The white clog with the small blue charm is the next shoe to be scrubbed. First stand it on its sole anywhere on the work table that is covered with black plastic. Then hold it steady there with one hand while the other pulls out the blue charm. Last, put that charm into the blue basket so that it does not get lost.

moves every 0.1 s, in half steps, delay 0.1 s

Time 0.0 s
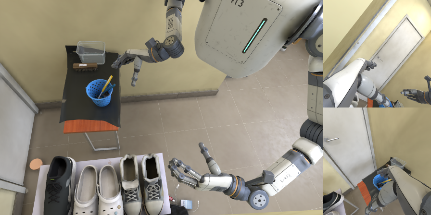C559 R480645371453574452431503573096t515488623i521606624m504606625r487607622l472604602e525603442 L536633292443507582580526554096t515512623i521394624m504394625r487393622l472396602e627608302

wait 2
Ri501500500r500489501l500498501
Ri502500500m501500500r500458494l502476507
Ri502500500m502500500r502437467l506446496
Rm502500500r503449447l507439468
Rr502477457l505462455
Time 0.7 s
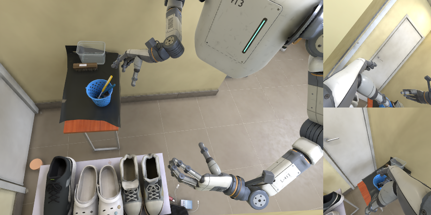C559 R480645371453574452431503573096t515488623i523605624m505606625r488562613l474577609e525603442 L536633292443507581580526554096t515512623i521394624m504394625r487393622l472396602e627608302

Rl501489465
Rl500500486
Rr500500498l501500497
Rr500500498l501500498 Lt507496501i500497499m500499500
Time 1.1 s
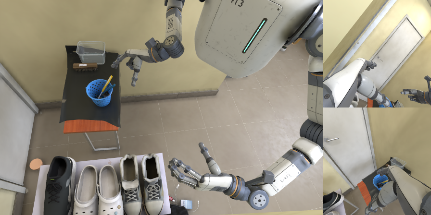C559 R480645371453574452431503573096t515488623i523606624m506606625r490539571l478538563e525603442 L536633292443507582580526554096t515512623i521394624m504394625r487393622l472396602e627608302

Rr500500498 Lt537474501i501491496m500491499r500496499
Rr500500498l500500498 Lt558443487i503475486m500478495r499487495l497496497
Rr500500498 Lt550418467i505470479m500461483r497472485l494491493
Rl500500499 Lt510412453i505472478m500465479r496470480l490484486
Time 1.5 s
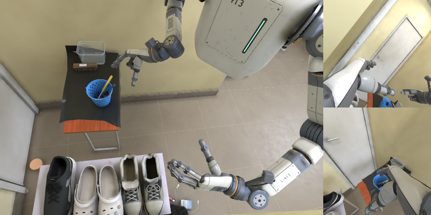C559 R480645371453574452431503573096t515488623i523606624m506606625r490539568l479538561e525603442 L536633292443507582580526554089t553488623i522385620m504383624r487388620l471395602e627608302

Rr500501499l500501499 Lt485439464i503484485r496479484l491484485
Rr500501499 Lm501491491r498490490l494489489
Lt488490496i500497496r499495495l497495494
Rt500501500i501499500m500499500 Lt492496499l498497496
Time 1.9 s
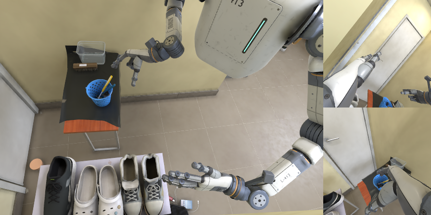C559 R480645371453574452431503573096t515488623i523606624m506606625r490540567l479539560e525603442 L536633292443507582580526554033t563401577i527358599m504348603r483358600l462380589e627608302

R498498494502494503500t500512501i500485501m500488500 L502498499497502500500l499497496
R495494486503484508500i500485501 L506494498490504500500t497498499i500500499l499498497
R491488474505472511500t500514501i500487500m500488500 L509488496483506500500l500498497
R488484466509462516500t500511500i500489500m500488500 L514484495477508499500t500499499i500499499
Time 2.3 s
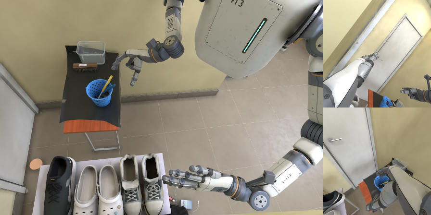C559 R480644370454573451427501569083t515497624i523593626m506597625r490540566l479539560e523603443 L537633291444510582581527552029t556397576i526360601m505347602r483355597l460378587e627608302

R487480460509454520500t500512500i500488500m500488500 L517482493473510497500i501496495
R487480458511452522500t500512500i500490500m500488500 L517480493470512496500l499498497
R486480456511452522500t500504500i500495500m500495500 L518478494467512499500t501500500
R483480456511452522500t500503500i500498500m500495500 L520478493467512499500
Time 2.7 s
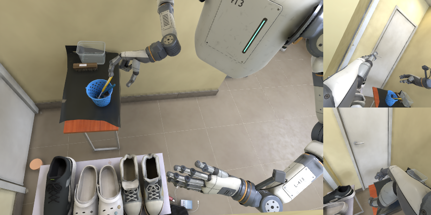C559 R478640361461571442410485542055t515511624i523579625m506583625r490540566l479539560e513599445 L540630290450527582585535540029t556396575i527359601m505347602r483355597l461379587e631603298

R484478457509452520500t500503500i500499500m500496500 L520478493469512498500t499500500i500497496
R486478456509452520500 L518478494467512499500t497499500
R486478456511452522500t500506499i500496499m500497499r500500499l500500499 L518478494467514499500
R483478456511452522500t501517497i500491499m500492498r500500497l500500497 L521478495469514498500t499499500
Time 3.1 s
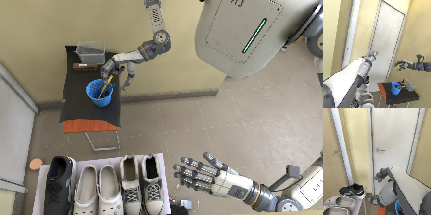C559 R475636351472571435405468506047t515515625i523577625m506577625r490540566l479539560e497591444 L545626289458548577588542522029t556397575i527359601m505347602r483355597l460379588e635596294

R484478457509454520500t499500500i500501500m500501500r500500499l501500500 L519478496469512498500
R486478456509454520500t500495501r500500501 L518478494467512499500
R485478454511452522500i500505501l500500501 L518478494467512499500t498499500
R485478454511452522500m500501500l500500501 L519480496469512498500t496499500
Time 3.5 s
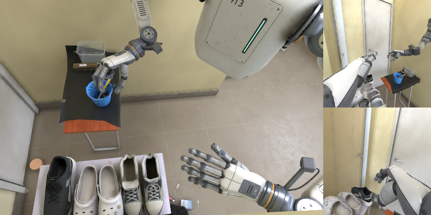C559 R472631342484573433417454470040t515520624i523575625m506576625r490540565l479539559e482579440 L549621287466567566590543502028t556396574i526359600m505347602r483355597l460379588e638589292

R486478456512454521500t500499500 L519480496469512498500
R486478453511452519500 L519480496469512498500t501500500
R486478453509452520500e465446458 L519480496470512499500t503501500
R486478453508452521500e490482485 L519480496467512499500
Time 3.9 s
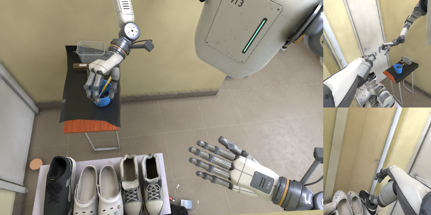C559 R469626332497577436442447438045t515517624i523577626m506577625r490540566l479539560e469563429 L554617286473582551590540484027t553395574i526359600m505347602r483355597l460379588e642582291

R485478454509454520500e514528512 L520478498467512499500
R486478456512454521500 L519480499469512498500
R488476452511452522500 L518482497470512496500
R486480453511452522500 L519484496472512498500
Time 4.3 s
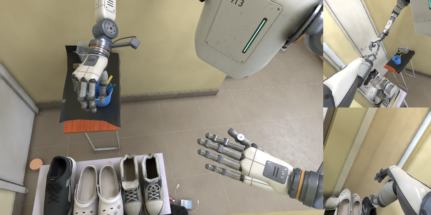C559 R466622322506582443477446419045t515517624i523577626m506577625r490540566l479539560e469567429 L558613284478592531588532466028t555396574i526359600m505347602r483355597l460379587e645575291

R489482456508456519500 L518484497474510499500
R495482462509460516500 L513488498480508499500
R498486472506470513500 L509492499486506500500
R498490484503482508500 L504496499492504499500
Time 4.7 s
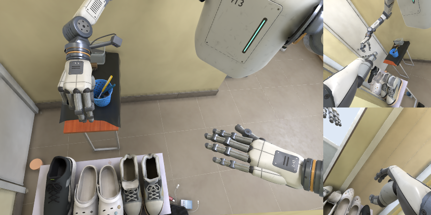C559 R464618313511587452512451414045t515517624i523577626m506577625r490540566l479539560e470585421 L562610283481597514586523454028t555396574i526359600m505347602r483355597l460379587e648569292

R500496493 L503498500496502498500
R500498497500498500500 L501498502
R500500500
hold
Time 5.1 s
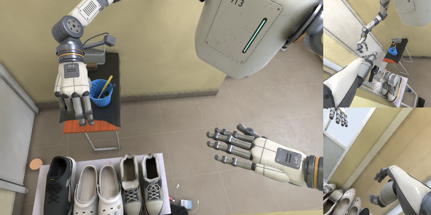C559 R464617311512588454521453414045t515517624i523577626m506577625r490540566l479539560e469587416 L563609283482598510585521451028t555396574i526359600m505347602r483355597l460379587e649568292

hold
R500502500 L500502500
R500508500e500508500 L500510500e500512500
R500518500e500518500 L500520500e501522502
R500528500e498528501 L500526500e500528500
R500534500e498536501 L500534500e500534500
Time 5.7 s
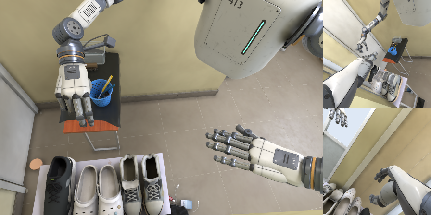C559 R464619311512588454521453414045t515517624i523577626m506577625r490540566l479539560e469589416 L563612283482598511585521451028t555396574i526359600m505347602r483355597l460379587e649570293

R500542500e500542500 L500542500e501542502
R500548500e502544499 L500548500e501544502
R500550500e502546499 L500550500e500542500
R500546500e502546499 L500546500e500544500
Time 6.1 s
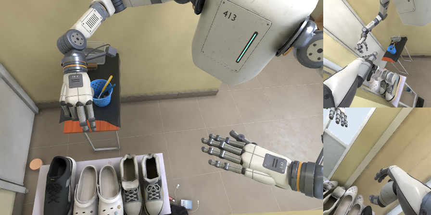C559 R463628311512588454521453414045t515517624i523577626m506577625r490540566l479539560e469598416 L563621283482598511585521451028t555396574i526359600m505347602r483355597l460379587e649579293

R500542500e500540500 L500540500e500542500
R500542500e500540500 L500542500e500540500
R500540500e500540500 L500542500e500540500
R500538500e500540500 L500538500e500540500
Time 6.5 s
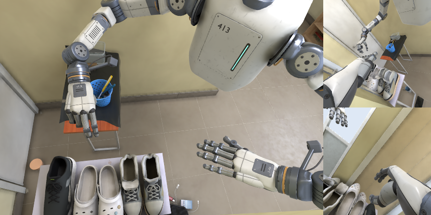C559 R463638311512588454521453414045t515517624i523577626m506577625r490540566l479539560e470608416 L563631283482598511585521451028t555396574i526359600m505347602r483355597l460379587e649588293

R500540500e500540500 L500540500e500540500
R500540500e500540500 L500540500e500540500
R500538500e500540500 L500538500e500540500
R500540500e500540500 L500540500e500540500
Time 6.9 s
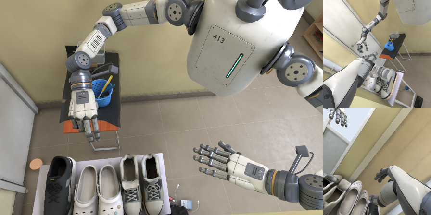C559 R463647311512588454521453414045t515517624i523577626m506577625r490540566l479539560e470617416 L563640283482598511585521451028t555396574i526359600m505347602r483355597l460379587e649597293

R500540500e500540500 L500540500e500540500
R500540500e500540500 L500538500e500540500
R500540500e500538500 L500538500e500538500
R500540500e500538500 L500540500e500540500
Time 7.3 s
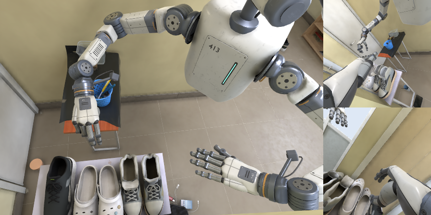C559 R463655311512588454521453414045t515517624i523577626m506577625r490540566l479539560e470626416 L563648283482598511585521451028t555396574i526359600m505347602r483355597l460379587e649606293

R500538500e500538500 L500538500e500538500
R500538500e500538500 L500538500e500538500
R500536500e500538500 L500536500e500538500
R500536500e500536500 L500536500e500536500
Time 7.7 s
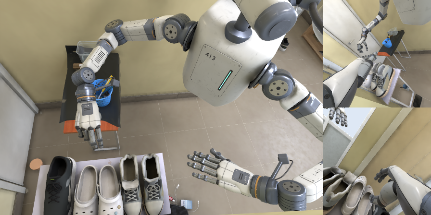C559 R463664311512588454521453414045t515517624i523577626m506577625r490540566l479539560e470634416 L563657283482598511585521451028t555396574i526359600m505347602r483355597l460379587e649614293

R500534500e500536500 L500536500e500536500
R500534500e498536501 L500536500e500536500
R500540500e500540500 L500540500e500540500
R500542500e500540500 L500540500e501540502
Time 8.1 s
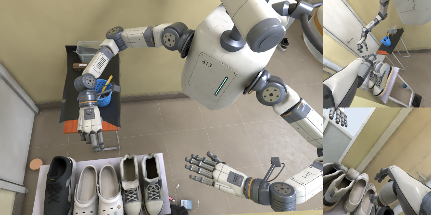C559 R463672311512588454521453414045t515517624i523577626m506577625r490540566l479539560e470642416 L563665283482598511585521451028t555396574i526359600m505347602r483355597l460379587e649623293

R500538500e500538500 L500538500e500538500
R500534500e498536501 L500536500e500538500
R500528500e497534502 L500528500e500536500
R500520500e498526501 L500518500e500528500
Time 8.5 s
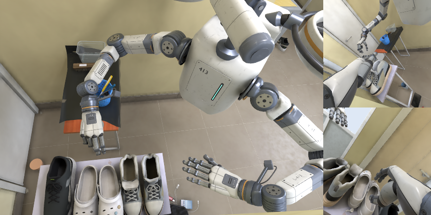C559 R463681311512588454521453414045t515517624i523577626m506577625r490540566l479539560e469651416 L563674283482598511585521451028t555396574i526359600m505347602r483355597l460379587e649631293

R500512500e500514500 L500512500e500516500
R500504500
hold
hold
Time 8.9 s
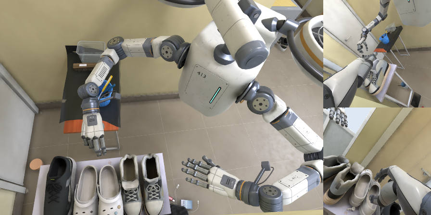C559 R463683311512588454521453415045t515517624i523577626m506577625r490540566l479539560e469654416 L563676283482598511585521451028t555396574i526359600m505347602r483355597l460379587e649635292

hold
R504530495493500505500t500504500i500497500m500499500
R506560488487502509500t501515498i500492499m500493499r500500498l500500498
R510586483481502511500t500507499i500496499m500497499r500500499l500500499 L500500500
R512600479478502513500t501517496i499491498m500491498r500500498l500500498
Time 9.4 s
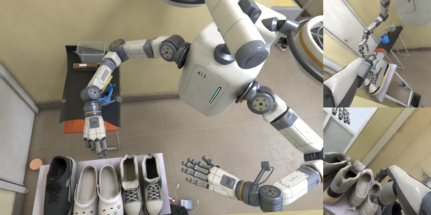C559 R464690309509586450523449417038t515522624i523573626m506575625r490540566l479539559e472659416 L563677283482598511585521451028t555396574i526359600m505347602r483355597l460379587e649635292

R509598479479502512500t499500500i500499500m500499500r500500501l500500501
R503582480485502510500t501517495i499490498m500491498r500501499l501500499
R502568482t499492502i501502501m500500502r500500501l501500501
R499558481t501508498i500496499m500495499r500500499l501500500
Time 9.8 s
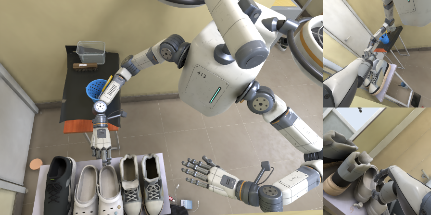C559 R466709304502578438526440425020t516533622i523567624m506568624r490540565l478539559e485676410 L563676283482598511585521451028t555396574i526359600m505347602r483355597l460379587e649635292

R497550482t499488504i501505502m500503502r500500501l500500501
R497542485t500492502
R497526492500500500500t499490502m500503501
Ri500501500
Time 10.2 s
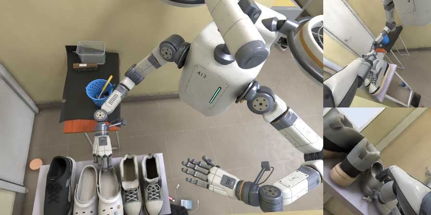C559 R465720300501578437527440425025t515528624i524568625m506568625r490540566l479539559e490682402 L563676283482598511585521451028t555396574i526359600m505347602r483355597l460379587e649635293

hold
Rt500506500i500494500m500495500
Rt500506500m500495500
Ri500494500m500495500
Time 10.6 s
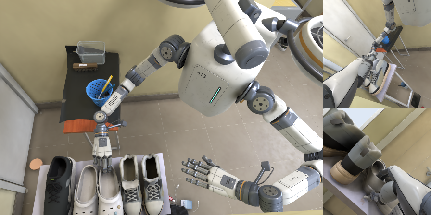C559 R465721300501578437527439425025t515527624i524566626m506567625r490540566l479539559e490682401 L563676283482598511585521451028t555396574i526359600m505347602r483355597l460379587e649635293

Rt500499500i500494500m500495500
Ri500499499m500495500
Rm500495500
Rt501512497i499493498m500497498
Rt503531489i498483495m499488494r500500498l500500498
Rt505539482i497479492m499483490r500500497
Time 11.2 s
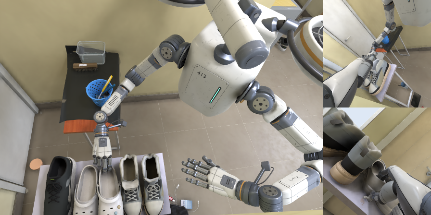C559 R465721300501578437527439425019t515528624i524562625m506561626r490540566l479539559e490682401 L563676283482598511585521451028t555396574i526359600m505347602r483355597l460379587e649635292

Rt506538481i496479491m499482490l501500497
Rt506532484i497485493m499485492r500500497
Rt506532484i497485494m499485493r500500497l501501498
Rt506536481i498482493m500482491l501500498
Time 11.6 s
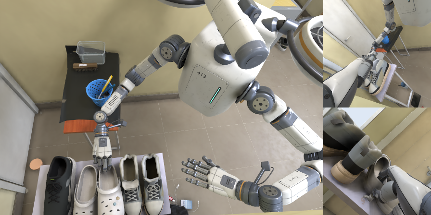C559 R465721300501578438527440425006t514536622i522555624m505558624r490540563l479539556e490682401 L563677283482598511585521451028t555396574i526359600m505347602r483355597l460379587e649635292

Ri496482492r500500497l500500498
Rt506538478i494481491m502480489l500500498
Rt507545472i494481490m505480488r500501497l500500498
R500498500t507544471i499478488m504478486l500501498
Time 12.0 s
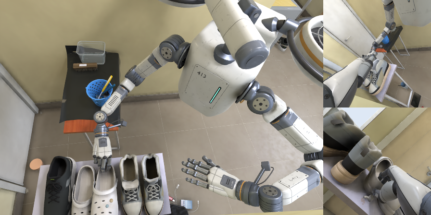C559 R465721300501578438527440425006t515536623i520555624m500557624r490540559l479540554e490682401 L563676283482598511585521451028t555396574i526359600m505347602r483355597l460379587e649635292

Rt504545471m501478486
R500498500t504544472r500501499l500501499
hold
hold
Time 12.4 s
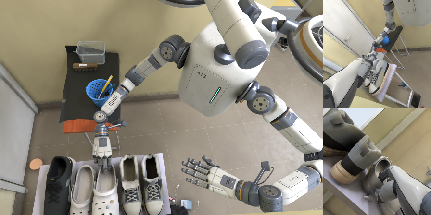C559 R465721300501578438527440425004t518537622i522554624m507558625r490541557l478541552e490682401 L563676283482598511585521451028t555396574i526359600m505347602r483355597l460379587e649635292

R500470500t503542473r499501499l500501499e486490515
R500442500e472478527
R496420505500502500500
R494408512502506499500
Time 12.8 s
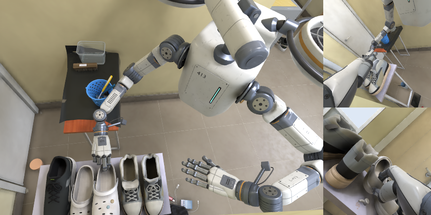C559 R465715300501578438527440425004t518537622i521554624m507558625r490542556l478542551e486679404 L563677283482598511585521451028t555396574i526359600m505347602r483355597l460379587e649635292

R489400523506512498500t502542473i497479489r500501500
R488402531510518497500
R494416533509520496500
R502434533508520494500t501542473i496480490
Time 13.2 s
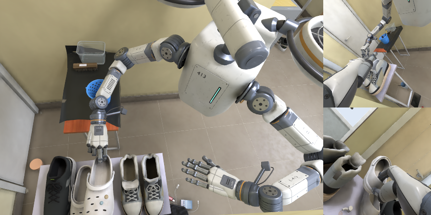C559 R462695305495582443520445419005t517537622i523554624m507559625r490543556l478542551e475664416 L563677283482598511585521451028t555396574i526359600m505347602r483355597l460379587e649635292

R505450531505520494500e491448536
R508468521503524493500e521512527
R508486514502530496500e544562513
R502490513500534497500t506540475m497476485e556580502
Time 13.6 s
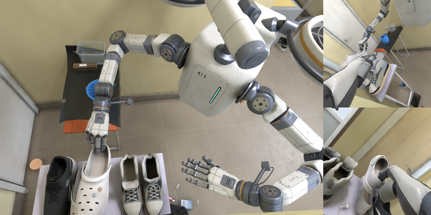C559 R463684312490585449505449414004t513538622i522554624m507559625r490543556l478542551e472653424 L563677283482598511585521451028t555396574i526359600m505347602r483355597l460379587e649635292

R502490516500538497500e566586490
R506490518503546498500t514538477i497485492m497474483e571586476
R507490520503550498500t519537478i498489494m496473482e571580465
R507492520502550496500
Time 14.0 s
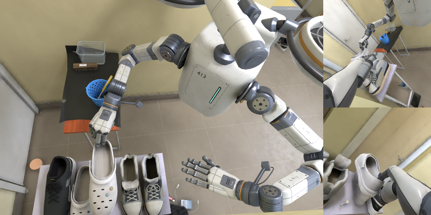C559 R464682316477587456478451415000t501541619i522548622m508559625r490543556l478542551e486671422 L563676283482598511585521451028t555396574i526359600m505347602r483355597l460379587e649635292

R511494522502550496500t522537478i496491495
R512494521503550498500
R511496519503548498500t524537477i497489494m496473481
R513498518505548497500i500487493m496472481
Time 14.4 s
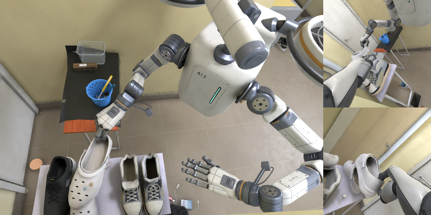C559 R465681321465588469447454429000t501542619i519549622m508559625r490543556l478542551e500685412 L563677283482598511585521451028t555396574i526359600m505347602r483355597l460379587e649635292

R513500518505548497500
R512500516503548498500t524538476m497472480
R509502516503548498500e520510442
R509506516503548498500t524538475e512504445
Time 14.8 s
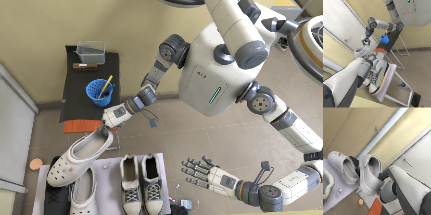C559 R467681326459590486423458452000t503541620i522549622m508559625r490543556l478542551e510691397 L563677283482598511585521451028t555396574i526359600m505347602r483355597l460379587e649635292

R509512520503548498500e524504454
R513520525502548496500t524539474m497471479e542504463
R515542531501544492500e551506486
R516564533500542490500e549506507
